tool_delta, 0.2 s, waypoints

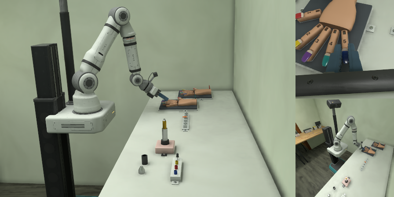R 87 506 1965, 76 61 22, 27 0 -96, 11. Base. Camera 581, -1 25 97, 100 4 0

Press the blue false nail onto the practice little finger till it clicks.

R498500510499500501489
